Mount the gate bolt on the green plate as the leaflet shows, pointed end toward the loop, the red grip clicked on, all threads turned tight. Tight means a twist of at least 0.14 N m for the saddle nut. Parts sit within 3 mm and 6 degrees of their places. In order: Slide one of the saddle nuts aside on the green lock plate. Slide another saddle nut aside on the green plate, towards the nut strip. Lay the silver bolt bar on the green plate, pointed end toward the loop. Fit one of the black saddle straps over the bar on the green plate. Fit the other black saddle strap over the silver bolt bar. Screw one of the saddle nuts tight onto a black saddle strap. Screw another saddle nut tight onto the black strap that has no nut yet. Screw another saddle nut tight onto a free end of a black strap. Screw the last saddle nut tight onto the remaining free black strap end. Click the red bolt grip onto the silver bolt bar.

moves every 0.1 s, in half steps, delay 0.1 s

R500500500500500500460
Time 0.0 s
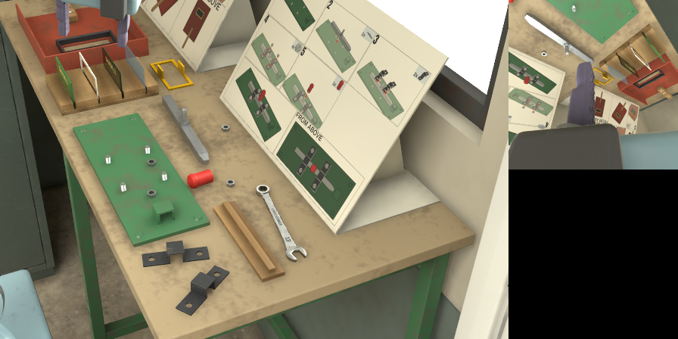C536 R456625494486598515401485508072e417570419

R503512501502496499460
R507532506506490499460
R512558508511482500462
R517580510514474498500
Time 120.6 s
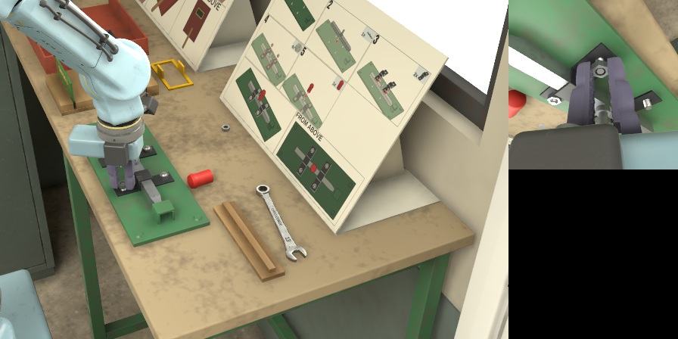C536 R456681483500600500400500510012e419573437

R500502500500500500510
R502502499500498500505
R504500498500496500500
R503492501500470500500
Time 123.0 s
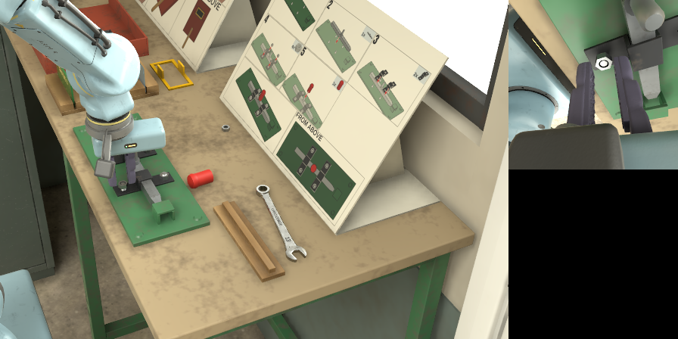C536 R453679482500600500593500538017e423572430

R505510496500414500500
R504512498500436500500
R502508499500468500500
R502502499500492500483
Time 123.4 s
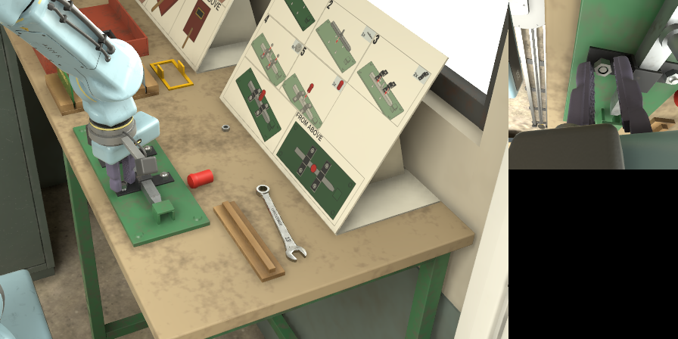C536 R453681481500600500559500581017e424572430

R501500502
R502500504500516500500
R499500503500548500500e492500506
R497500503500578500500
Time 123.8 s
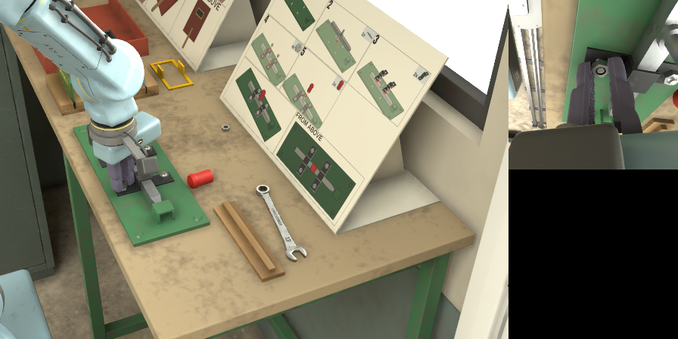C536 R454681482500600500565500576012e425572431

R497500503500592500500
R498500505501598502500
R500500504501600502500
R500500504501600502500
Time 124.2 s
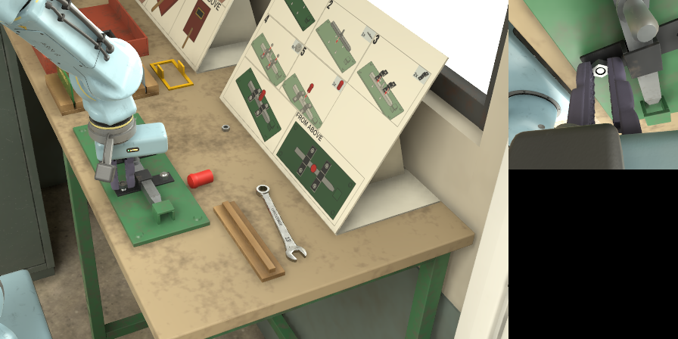C536 R453681482500600500599500516012e423573432

R502500504500602500500
R502500504501604502500
R503500503501602502500
R503500503501602502500
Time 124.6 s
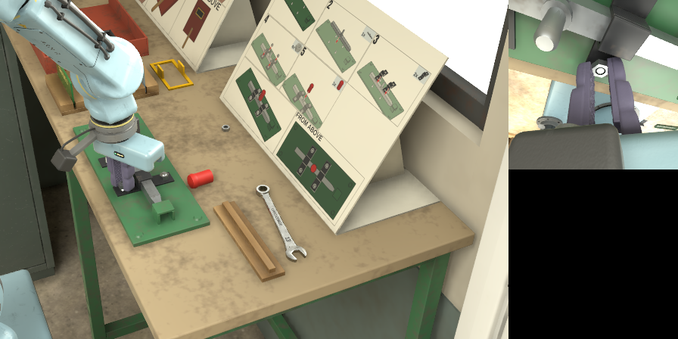C536 R453681484500600501582500443012e422573433

R503500503501604502500
R504500500501604502500
R504500500501604502500
R505500498501604502500
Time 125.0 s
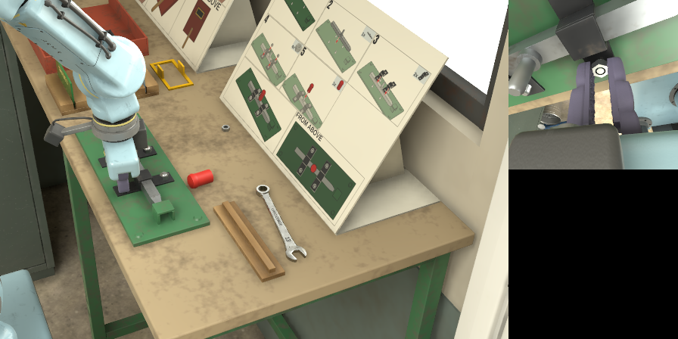C536 R454681484500600500518500402012e422573435

R505500498501604502500e489502509
R505500496501606502500
R505500496501606502500
R502500495501606502500
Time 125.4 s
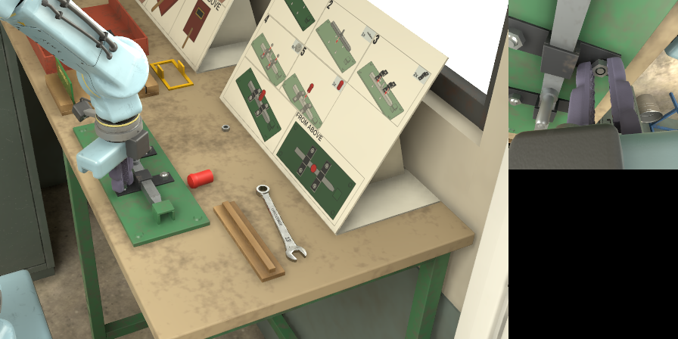C536 R456681484500600500443500418012e420573437

R502500495501606502500
R501500493501604502500
R499500494501594502500
R499500494501576502500
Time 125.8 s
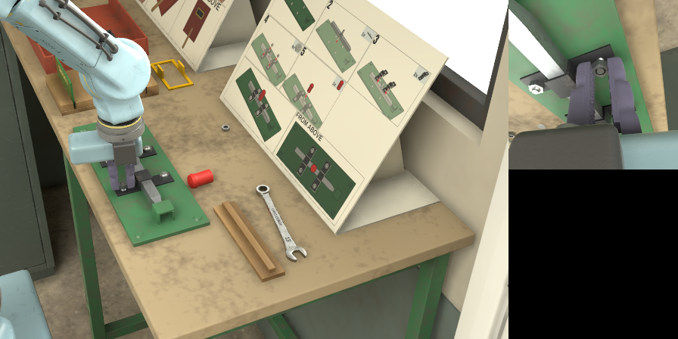C536 R456681483500600500401500483012e418574437

R498500496500542500500
hold
hold
R502498499500498500510
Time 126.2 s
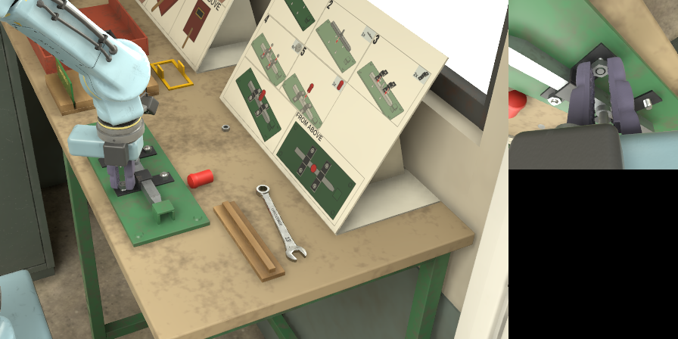C536 R456681483500600500401500510012e418574438

R504498498500492500505
R503494503500464500500
R501490506500430500500
R498490505500408500500
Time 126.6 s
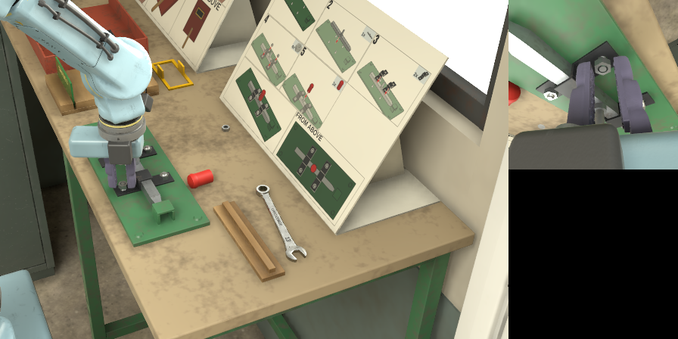C536 R457680483500600500400500491017e418573437

R496494506499396498500
R496498506499394498500
R493500505499394498500
R493500503500392500500
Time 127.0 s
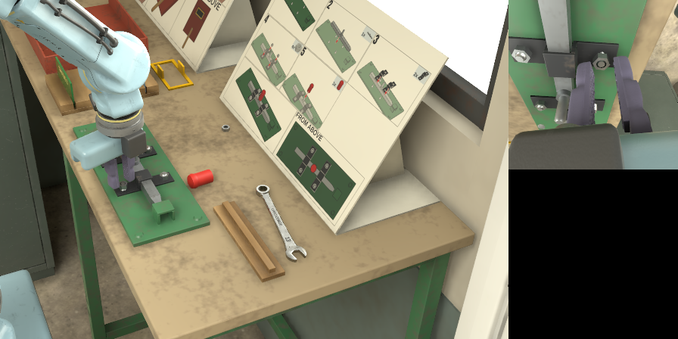C536 R456679484500600500435500424017e419573435

R493500503500394500500
R493500503499394498500
R491500500499394498500
R492500497499396498500
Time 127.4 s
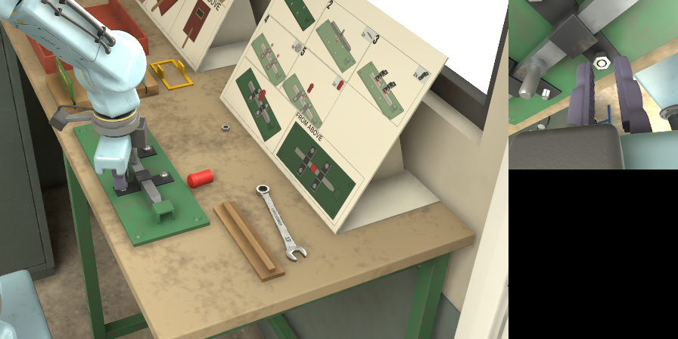C536 R454679485500600500510500400017e421573434

R494500496499398498500
R494500496499396498500
R494500496498398501500
R495500493498398501500
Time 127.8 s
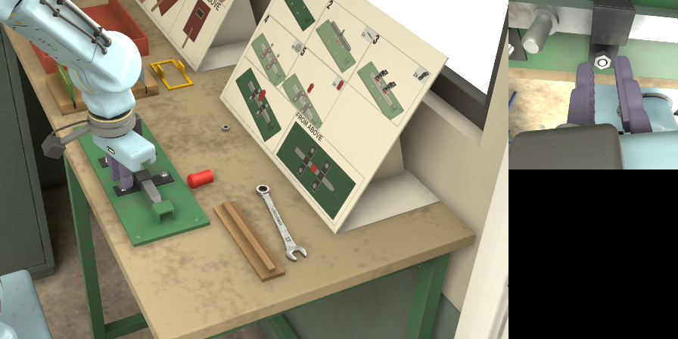C536 R453679484500600500577500436017e421573432

R498502495499398498500
R499500494501400497500
R501500493500400500500
R503500492500402500500
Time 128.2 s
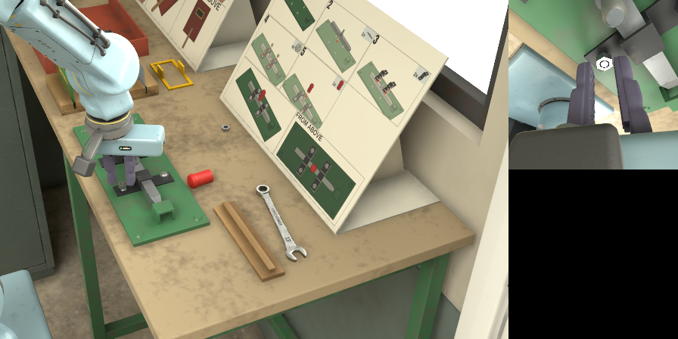C536 R452679483500600500600500507017e422572431

R504500494499404498500
R504504494499408498500
R505512496500416500500
R504512498500444500500
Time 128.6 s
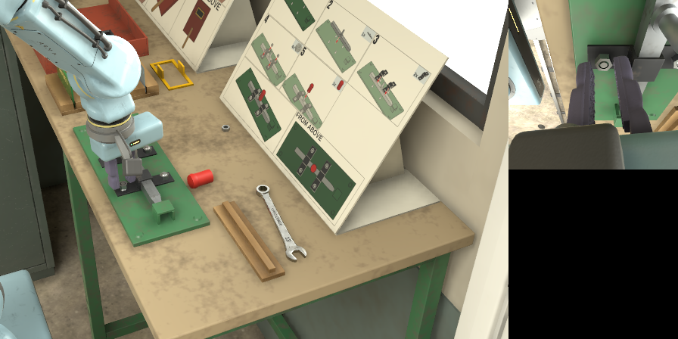C536 R453680481500600500571500570017e423572430

R502506499500476500483
R501500502
R502500504500502500500
R498500501500526500500
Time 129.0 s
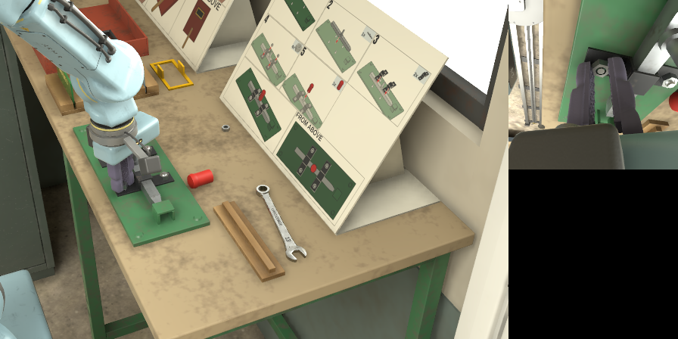C536 R454681481500600500557500582013e424573431

R499500503500560500500
R497500503501584502500e491500508
R497500503501594502500
R498500505500598500500
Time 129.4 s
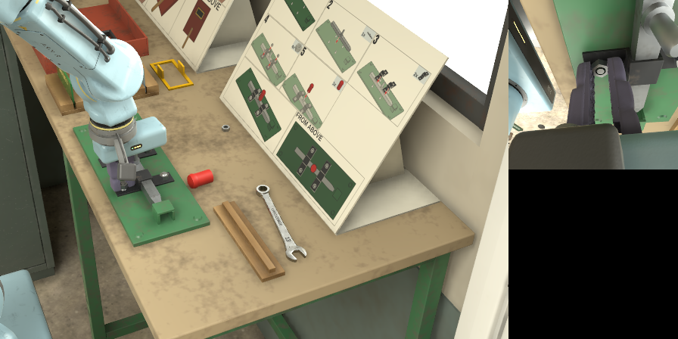C536 R453681482500600500588500547012e423573432

R500500504500602500500
R500500504501602502500
R502500504501602502500
R502500504500602500500
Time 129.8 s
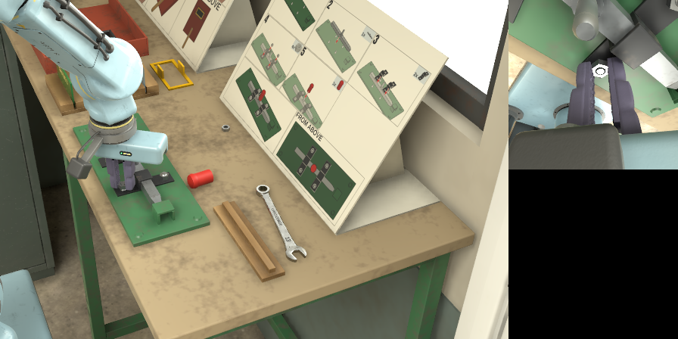C536 R453681483500600500596500473012e422573433

R503500503500604500500
R503500503501604502500
R505500502501604502500
R504500500501606502500
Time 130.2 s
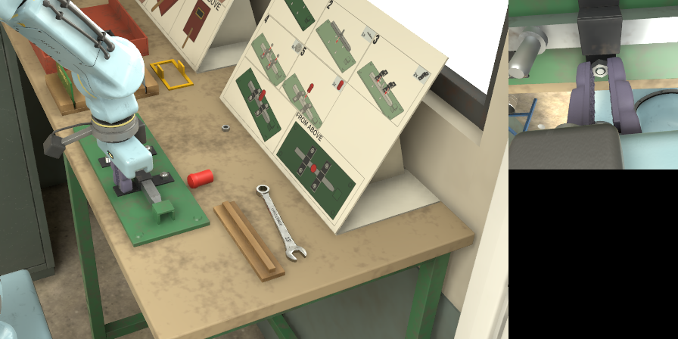C536 R454681484500600500549500413012e421573435

R504500500501606502500
R505500498501606502500
R505500498501608502500
R505500496501608502500e487500510
